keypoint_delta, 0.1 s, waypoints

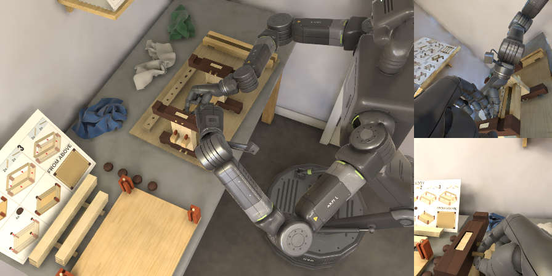R -89 1008 780, -51 69 -51, -83 -25 50, 0, tips 15 39 124, 16 57 125, 7 45 63, -10 43 56, -22 42 51. L -12 891 641, -13 90 42, -6 42 -91, 41, tips 15 -19 125, 21 -74 126, 5 -75 126, -13 -75 121, -27 -77 110. Base. Camera 1223, -3 83 55, 100 3 0

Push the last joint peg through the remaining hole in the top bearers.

R498500496500500500500500500t501508498i501491497m500500501r500499501l501499500 L501501499499501496499497504t500500500i500499500m500500500l500501500 B500500500
